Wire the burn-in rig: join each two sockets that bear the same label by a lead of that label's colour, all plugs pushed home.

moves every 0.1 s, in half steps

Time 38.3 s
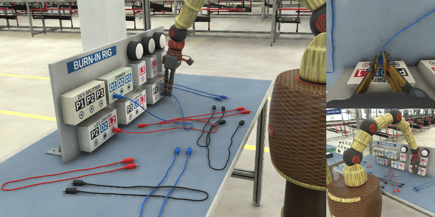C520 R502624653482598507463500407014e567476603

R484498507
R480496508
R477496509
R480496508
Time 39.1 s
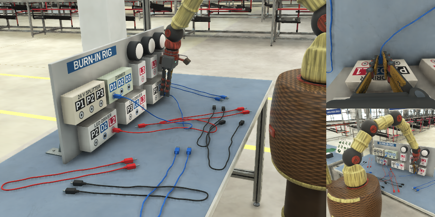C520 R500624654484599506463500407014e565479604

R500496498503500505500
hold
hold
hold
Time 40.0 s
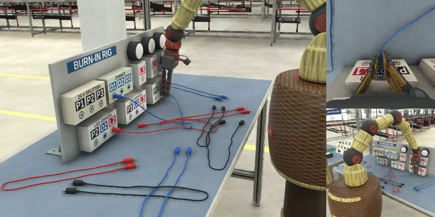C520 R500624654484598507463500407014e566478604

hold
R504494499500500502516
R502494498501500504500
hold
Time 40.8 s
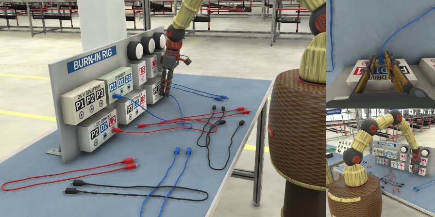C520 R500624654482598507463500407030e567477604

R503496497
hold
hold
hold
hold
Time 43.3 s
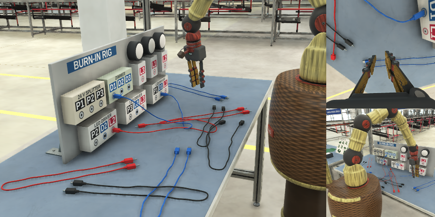C520 R539614652513598513438498578030e579465597

R544496496498572500500
R544496496498574500500
R544496496498572500500
R546496496500572500500
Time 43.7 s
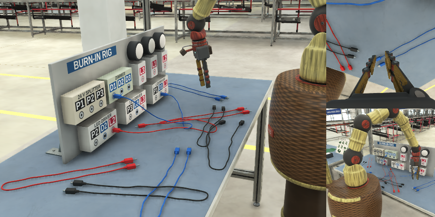C520 R548614651518598503485499599030e582465600

R544496496498572500500
R544498496498572500500
R542502497498572500500
R540504497500568500500
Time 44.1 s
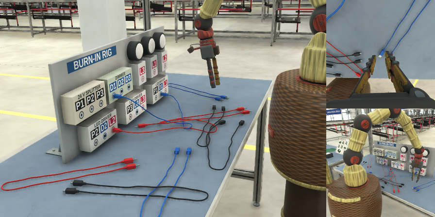C520 R556615651517598493536500593030e586465604

R535506498498560500500
R530506496498550500500
R523510497500538500500
R513512497500526500500
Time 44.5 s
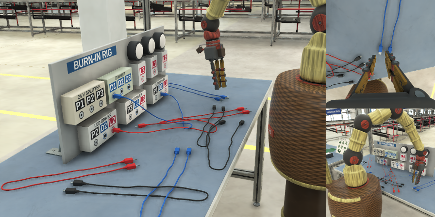C520 R561617651514598487564501577030e590466607

R507510497500516500500
R504506499
R502502498
R502500498
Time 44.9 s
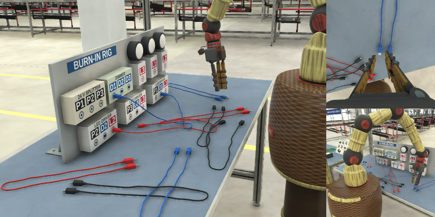C520 R562619651513598486568501573030e590467608

hold
hold
hold
R493506505
R485518511500500498500
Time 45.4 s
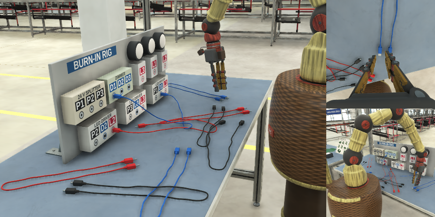C520 R561620651513598486568501574030e589468609

R480532514
R482538514498500498500
R490536508
R498528502
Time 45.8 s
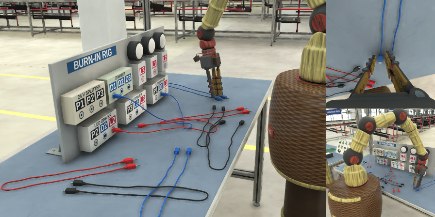C520 R557628654515598485568500574030e585476613

R503518497
R503510497
R500504498
hold
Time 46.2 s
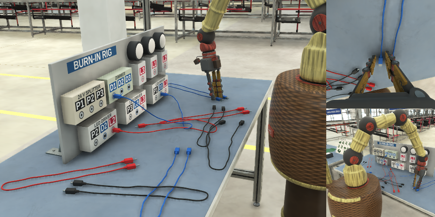C520 R558631654515598486568500574030e584478614

hold
R500498500500500500470
hold
hold
hold
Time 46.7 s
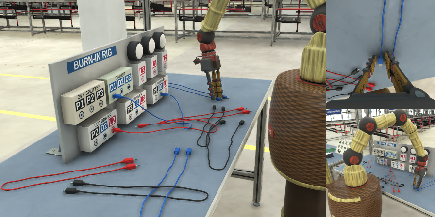C520 R557631654515598486568500573027e584478614

hold
R503498497
hold
hold
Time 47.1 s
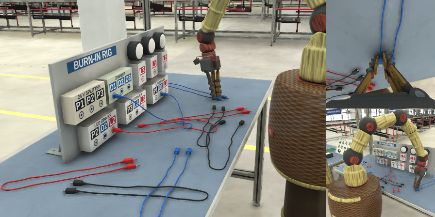C520 R557631654515598486568500574014e584478614

hold
hold
hold
hold
R499472494500494500500
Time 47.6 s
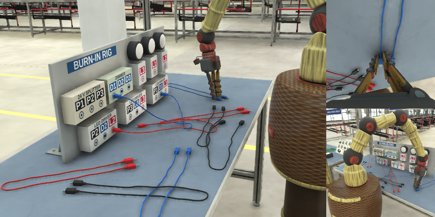C520 R557631654515598486568500574014e584478614

R492448488502486500500
R480434479502468500500
R471440467500450500500
R462450461498438500500
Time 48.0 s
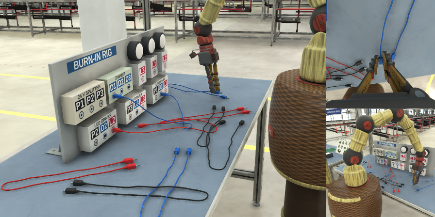C520 R554620650517598490551500586014e584470607

R457462455498434498500
R457472455500432498500
R457474455500430500500
R459476456500430502500
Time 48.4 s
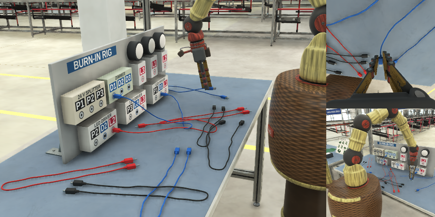C520 R545614642521598500505499600014e579465597

R459478456500432500500
R457478455500432500500
R455478455498432500500
R455480455498432500500
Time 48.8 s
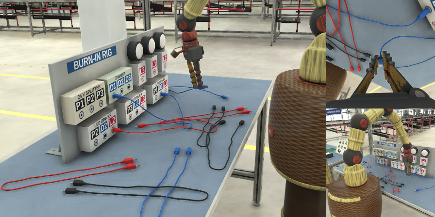C520 R535610633519598509457500590014e577461587

R457486455500432500500
R457490455500430502500
R457492453500430502500
R457498453500432500500
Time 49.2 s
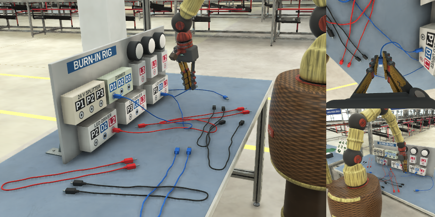C520 R526609624512598517419500559014e575459580

R455500455500432500500
R455506455500430500500
R455508455500430500500
R455512455500430500500
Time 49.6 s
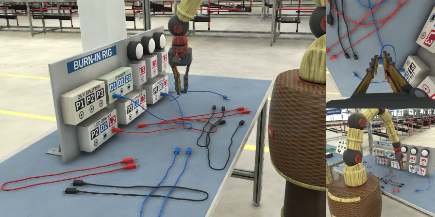C520 R516610615503598521401500513014e572459574

R457514455500432502500
R457518453500432502500
R457520453500430500500
R455520453500430500500
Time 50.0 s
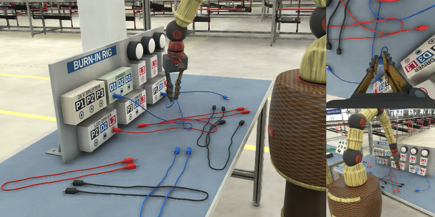C520 R508614607494598521404500471014e568460571

R455518455498430500500
R455520455498432500500
R454520457500432502500
R454520459500436502500
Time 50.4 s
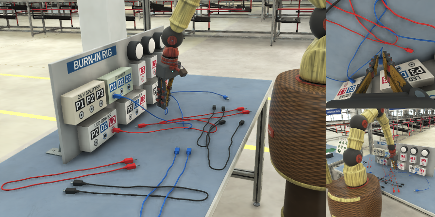C520 R497619597485598514434500425014e562463569

R456520466500442502500
R460518477500456500500
R464516488500470500500
R469508499500484502500
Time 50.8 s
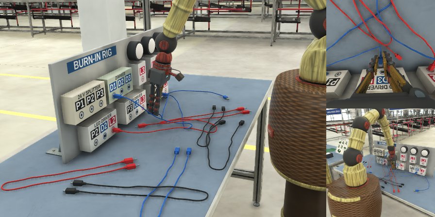C520 R488624592481598509461501408014e556467569

R478500505
R484494507
R489494504
R491496502
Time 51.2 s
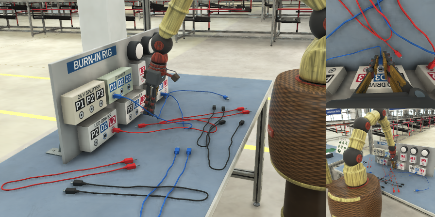C520 R484624593480598508463500407014e555469570

R495498503
R498498502
R500496502
R500496500
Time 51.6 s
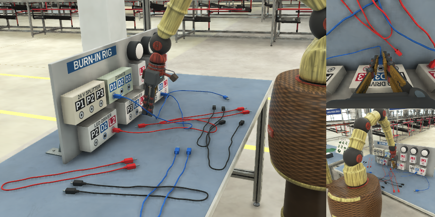C520 R483624594480598508463500407014e554470571

hold
hold
R500496498
R496496501500498498500
R493496503
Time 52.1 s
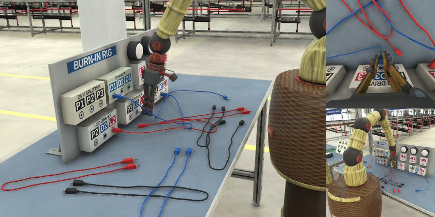C520 R482624594480598508464500407014e554470571

R491496502
R491494502500500500500
R491494504
R491496504
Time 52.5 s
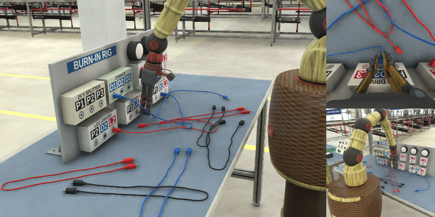C520 R480624595481598508464500407014e553471571

R491498504
R491498504
R488498506
R485498505
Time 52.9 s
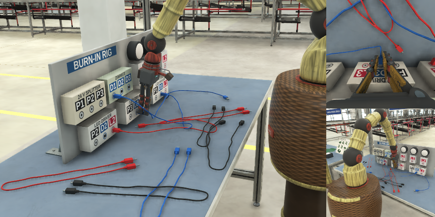C520 R479624596481598508464500407014e552472572

R485496505
R482496506
R478496507
R475496511
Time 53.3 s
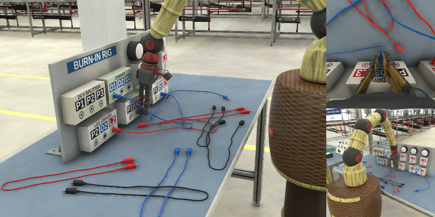C520 R478624596483598507464501407014e551473572

R471494512
R468494513
R466494513
R469492511
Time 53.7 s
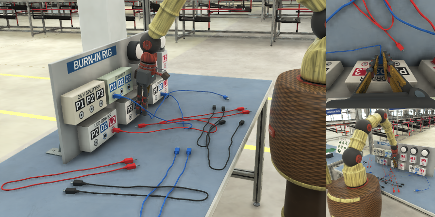C520 R476625597484599506464500407014e550475572

R466492513
R464494514
R500498502500500500500
hold
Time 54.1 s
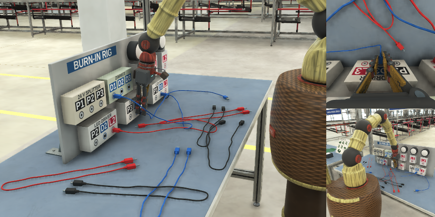C520 R476625597486599506464501407014e549476573

hold
hold
hold
hold
R504496499500500500500
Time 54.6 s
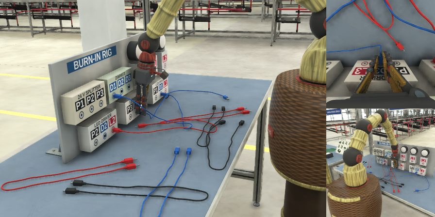C520 R476625597486599506464501407014e550475573

hold
hold
hold
R504496499500500500516
R504498501502500502500
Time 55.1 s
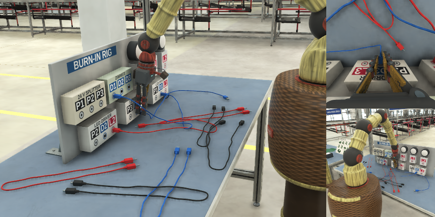C520 R476625597486599506464500407014e550474572

hold
R502498500
hold
R502498500
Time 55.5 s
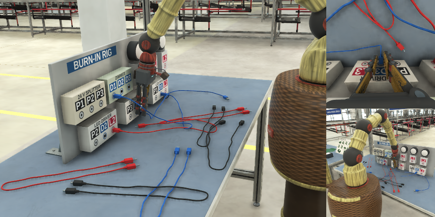C520 R476625597485599506464501407024e550474572

hold
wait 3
R502496498
R503496497
hold
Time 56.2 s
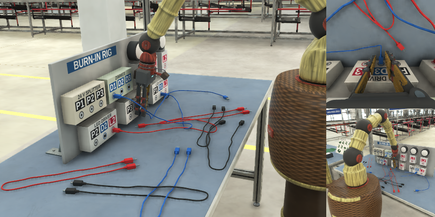C520 R476625597485599506464501407030e550474572

hold
R504492499
R511480496
R519466488500504502500
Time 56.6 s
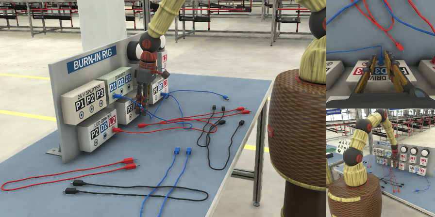C520 R477623596485599506464501407030e551473572

R530446476500508502500
R544432461500514500500
R554422444500522500500
R561422430500532500500
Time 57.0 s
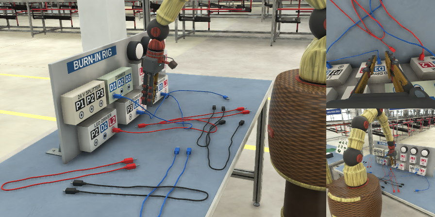C520 R486610588485598508453500412030e560461566

R559426419500542500500
R551436411498550500500
R537450402498560500500
R523462397498568500500
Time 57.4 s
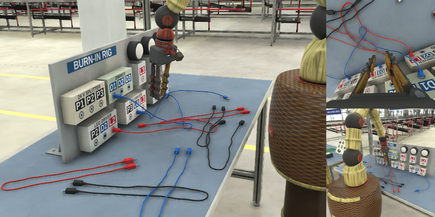C520 R495598569488598513424499435030e571450554

R511476396500572500500
R500486400500574500500
R495492403500574502500
R492494406498574502500
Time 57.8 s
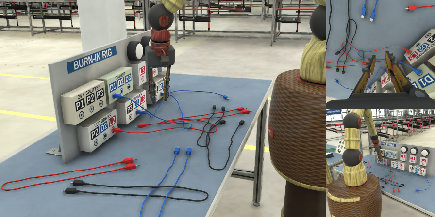C520 R495595549495598519402499481030e571450542

R494494406498572502500
R492494406498572500500
R491494406500572500500
R488498407500574502500
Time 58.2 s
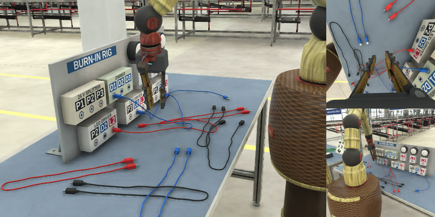C520 R493595529505598519405499532030e566454533

R483506412498574502500
R473518418498572502500
R455536428498570500500
R439552441498564500500
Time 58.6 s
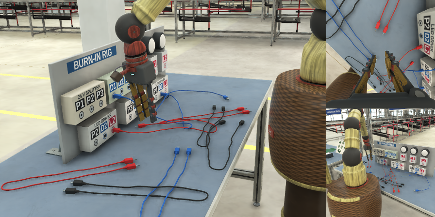C520 R486600513514598515433498574030e557464525

R433564460498552500500
R435566477498540502500
R451562489498528502500
R464552494499518504500
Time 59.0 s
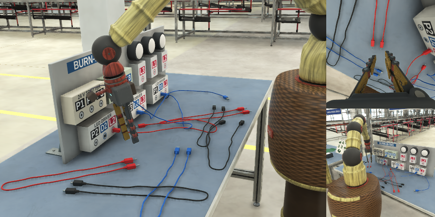C520 R473614507518598510454499589030e544481522

R482538500500510502500
R493524503
R499510504
R500502502
